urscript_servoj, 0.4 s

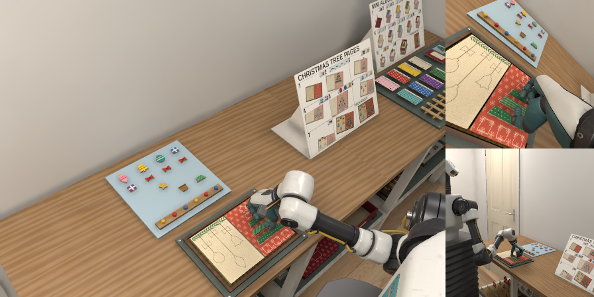R joints -11 25 124 10 -88 37, 347 -336 30, -18 8 -98, 89 -40 -20, 10, tips 18 29 106, 18 65 108, 7 44 73, -10 40 65, -22 39 59. Torso joints 365. Base. Camera 230 367 1008, 25 -66 -71, -90 -43 9
servoj([-0.1879, 0.4439, 2.1598, 0.1818, -1.5347, 0.6387])
rq_move(228)
set_thumb([0.018, 0.029, 0.106])
set_index([0.018, 0.065, 0.108])
set_middle([0.007, 0.044, 0.073])
set_ring([-0.010, 0.040, 0.065])
set_little([-0.022, 0.039, 0.059])
set_torso([0.365])
set_base([0.000, 0.000, 0.0000])

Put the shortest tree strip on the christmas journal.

servoj([-0.0303, 0.4839, 2.1037, 0.2348, -1.5917, 0.6160])
rq_move(219)
set_thumb([0.017, 0.027, 0.106])
set_index([0.018, 0.066, 0.108])
set_middle([0.007, 0.044, 0.074])
set_ring([-0.010, 0.040, 0.066])
set_little([-0.021, 0.039, 0.060])
set_base([0.000, 0.000, 0.0001])
